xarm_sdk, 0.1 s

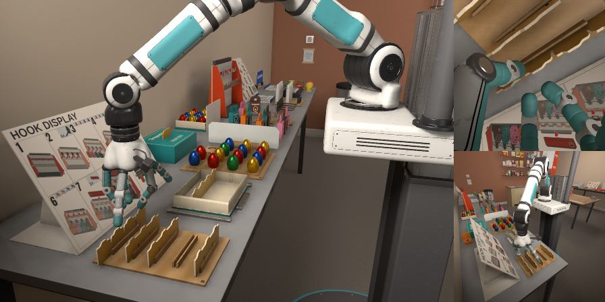R 572 370 94, -2 -1 -100, 100 -3 -2, 25, tips 0 -21 147, 112 -36 129, 12 17 147, -12 16 146, -112 -36 129. Base. Camera 170 1031 467, 25 -91 -32, -96 -27 1
arm.set_servo_cartesian([572.0, 370.3, 94.0, -179.0, 0.4, 88.5])
arm.set_gripper_position(136)
arm.move_thumb(0.0, -20.6, 146.8)
arm.move_index(112.0, -36.4, 129.0)
arm.move_middle(12.3, 16.8, 147.0)
arm.move_ring(-12.1, 16.5, 146.4)
arm.move_little(-111.9, -36.4, 129.0)
base.move(0.0, 0.0, 0.0)

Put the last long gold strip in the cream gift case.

arm.set_servo_cartesian([581.2, 396.0, 85.6, -179.7, 0.2, 88.6])
arm.set_gripper_position(134)
arm.move_thumb(0.0, -20.7, 146.9)
arm.move_index(111.3, -36.0, 128.8)
arm.move_ring(-12.5, 17.0, 146.0)
arm.move_little(-111.3, -36.1, 128.8)
